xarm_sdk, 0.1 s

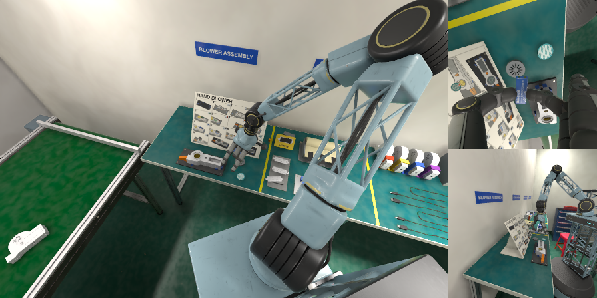R 556 -101 923, 13 16 -98, -58 81 6, 15, tips 0 -22 158, 30 102 174, 0 16 160, -30 106 171. Camera 12 178 1714, 59 -21 -78, -33 -94 0
arm.set_servo_cartesian([556.3, -100.9, 923.2, 176.4, 11.4, -145.3])
arm.set_gripper_position(82)
arm.move_thumb(0.0, -21.7, 158.1)
arm.move_index(30.3, 102.4, 173.8)
arm.move_middle(0.0, 16.2, 160.1)
arm.move_ring(-30.3, 106.4, 171.3)

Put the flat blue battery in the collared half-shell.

arm.set_servo_cartesian([567.8, -66.0, 919.0, 176.0, 10.0, -140.7])
arm.set_gripper_position(1)
arm.move_thumb(0.0, -14.2, 154.6)
arm.move_index(30.3, 108.4, 169.8)
arm.move_middle(0.0, 5.0, 154.3)
arm.move_ring(-30.3, 108.4, 170.4)
